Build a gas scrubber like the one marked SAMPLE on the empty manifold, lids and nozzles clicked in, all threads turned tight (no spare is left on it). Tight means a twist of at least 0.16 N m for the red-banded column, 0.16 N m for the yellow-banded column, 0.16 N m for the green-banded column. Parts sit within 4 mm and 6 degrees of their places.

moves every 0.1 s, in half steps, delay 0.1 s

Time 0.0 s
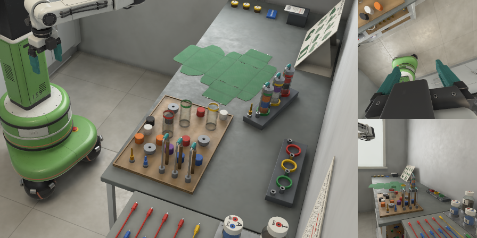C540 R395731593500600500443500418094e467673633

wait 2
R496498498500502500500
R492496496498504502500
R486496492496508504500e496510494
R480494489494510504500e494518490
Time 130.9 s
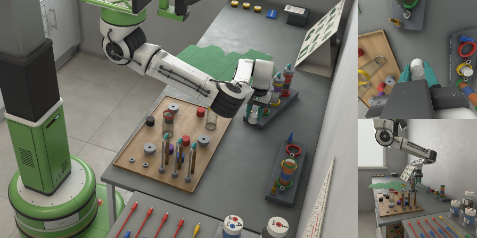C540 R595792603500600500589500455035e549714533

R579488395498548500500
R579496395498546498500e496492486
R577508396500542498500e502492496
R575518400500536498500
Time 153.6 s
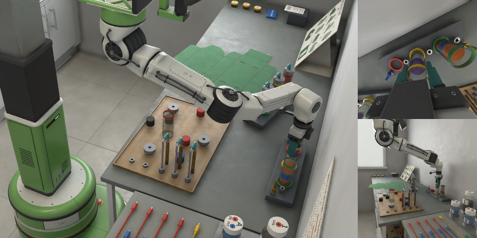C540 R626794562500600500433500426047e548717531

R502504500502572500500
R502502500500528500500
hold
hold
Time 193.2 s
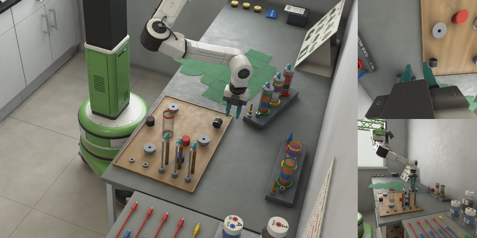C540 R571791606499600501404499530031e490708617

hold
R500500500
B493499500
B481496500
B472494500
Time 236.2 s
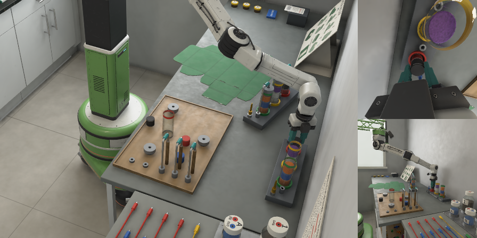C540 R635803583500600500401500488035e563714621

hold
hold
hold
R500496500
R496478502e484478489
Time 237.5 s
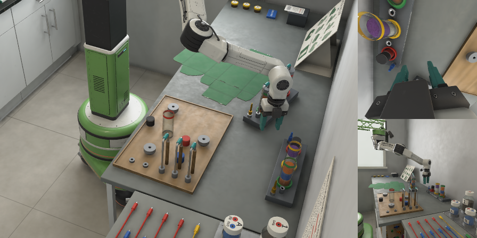C540 R602788587501600499401501490052e527701609

R365494514502506502500e375482514
R365502514e377488524
R366508512500504500500e381490532
R367518514500504500500e389492538
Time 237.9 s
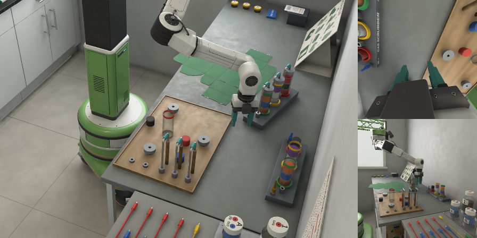C540 R574788589500600500400500493052e500697611

R369522514502504500500e396498545
R371528514502504500500e404498549
R373534514500504502500
R380544512500504502500
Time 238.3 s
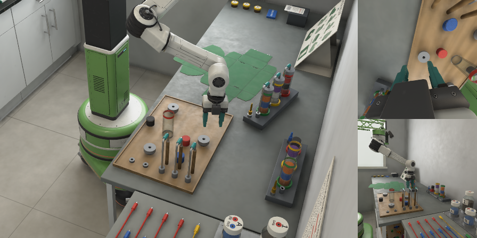C540 R546793592501600500400500496052e477696621

R392550510
R422554507500502500500e459522537
R452552504e483526519
R478540501e496520508
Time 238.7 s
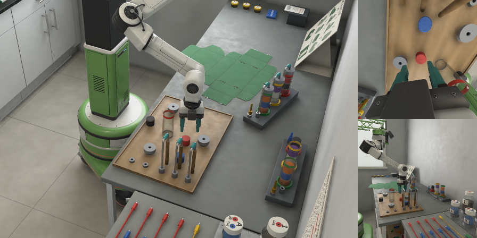C540 R527804594500600500400500498052e463700631

R494522502
R500512502
R502506500
hold
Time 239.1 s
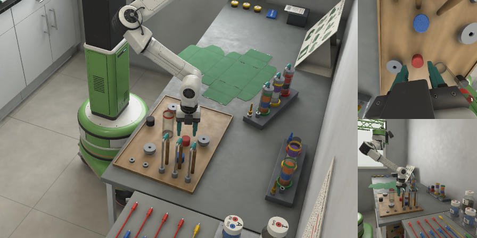C540 R525809595500600500400500498052e463703632

hold
hold
R498518500
R498536500
R500542500
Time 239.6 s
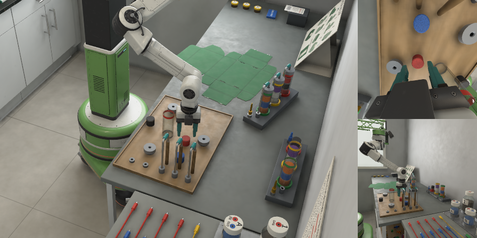C540 R525810594500600500400500498052e463704632

R502534500
R500520500
hold
hold
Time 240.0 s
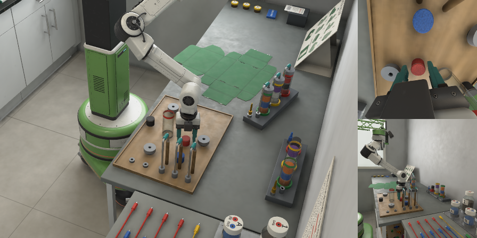C540 R525817594500600500400500498052e465710632

R500500500
R500500500500500500478
hold
hold
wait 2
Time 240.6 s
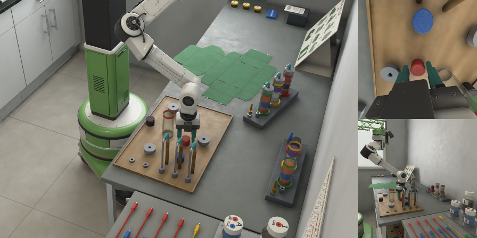C540 R525817594500600500400500498042e465710632

hold
R500496500
R502476500
R510452498
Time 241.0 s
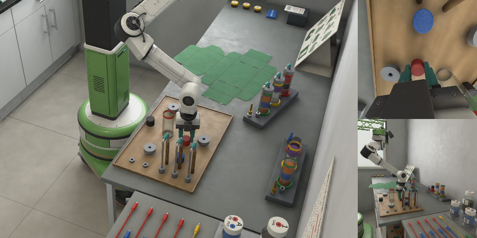C540 R525817594500600500400500498035e465710632

R538432495500498500500e511454478
R568426494500496500500
R598434491500494500500
R616448490502494500500
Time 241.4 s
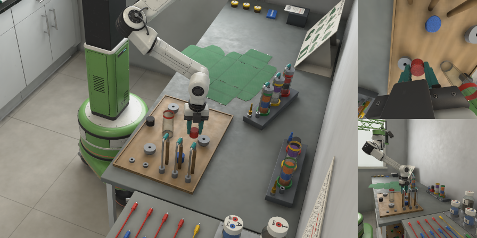C540 R535803593500600499400500496035e467702628

R628462488502492500500e592496443
R631470486500490500500e602496445
R631474486498490500500e608500451
R631474486498490498500e607500459
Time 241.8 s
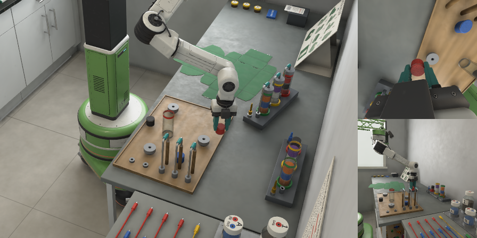C540 R562795591500600500401500490035e485700617

R632474488500488498500e609500468
R630474488500488500500e617500474
R630474488500490500500e619498482
R631474486500490498500e618498490
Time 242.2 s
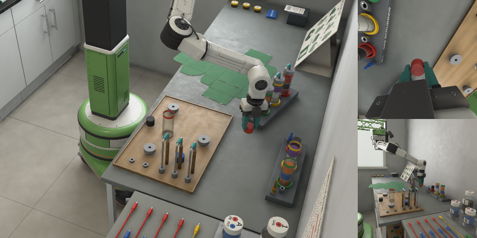C540 R590790588500600500402500482035e509700610

R631474486498490498500e622500498
R631478486498490500500e628500508
R626484488498492500500e634504516
R618496488500492500500e625512530
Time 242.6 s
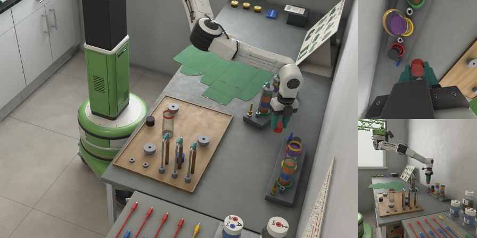C540 R617785585500600500403500475035e535700609

R592514491e605520533
R562530494
R530530495498498498500
R508520496
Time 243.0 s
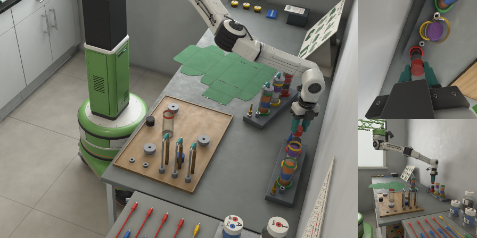C540 R635789584500600501404500472035e558704616

R498510498
R498506500
hold
hold
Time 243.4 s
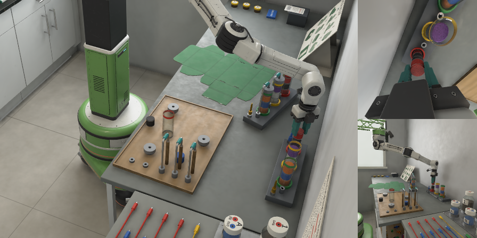C540 R635791583501600500404500472035e560706617

hold
R500506500
R500514500
R500518500
R498514500
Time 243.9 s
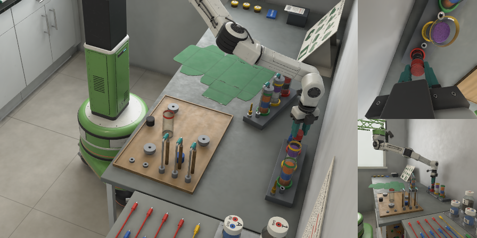C540 R635793583500600500404500472035e560707617

R500508500
R500502500
hold
hold
R500500500500500500531
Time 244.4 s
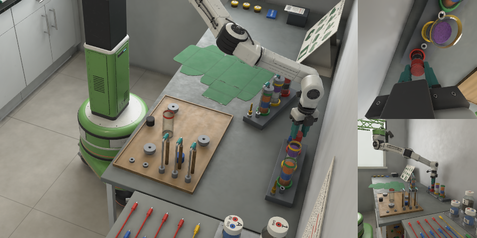C540 R635795583500600500404500472035e561708618

hold
hold
hold
hold
hold
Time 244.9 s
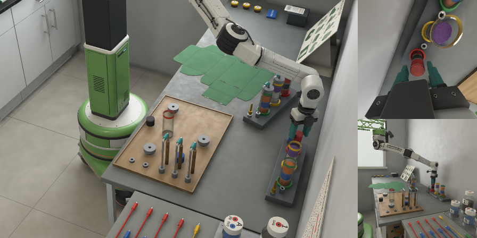C540 R635795583500600500404500472055e561708618

hold
hold
R498488502
R494468502
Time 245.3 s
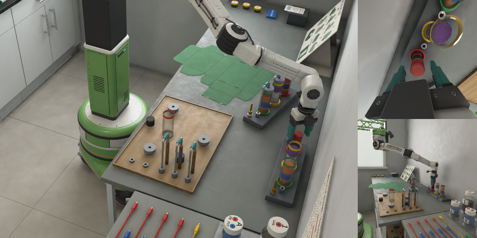C540 R635795583500600500404500472066e561708618

R472452505498502500500e459464473
R438448510500504500500e421456461
R407450515500504500500e387460460
R389456520500506500500e375462466
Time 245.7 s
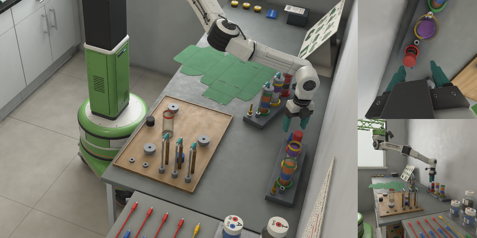C540 R626785585500600499404500473066e551702613

R381462524502506500500e369466478
R377468524502506500500e374468488
R375470522502508500500e376466498
R373476524502508502500
